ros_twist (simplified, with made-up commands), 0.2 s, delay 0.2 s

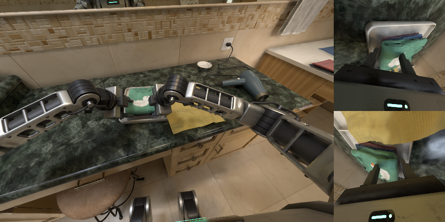R 480 12 63, 47 35 -81, -85 -6 -52, 57. L 483 116 63, 48 -34 -81, 85 -4 52, 57. Base. Head -6 48. Camera 118 -8 432, 67 -7 -74, -10 -99 0

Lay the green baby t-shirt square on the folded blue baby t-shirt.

right_twist: {linear: {x: -0.004, y: -0.001, z: -0.008}, angular: {x: 0.12, y: -0.32, z: 0.12}}
right_gripper: {position: 0.057}
left_twist: {linear: {x: 0.002, y: 0.003, z: -0.009}, angular: {x: -0.07, y: -0.35, z: -0.12}}
left_gripper: {position: 0.057}
cmd_vel: {linear: {x: 0.000, y: 0.000}, angular: {z: 0.00}}
head: {pan: 0.00, tilt: 0.00}
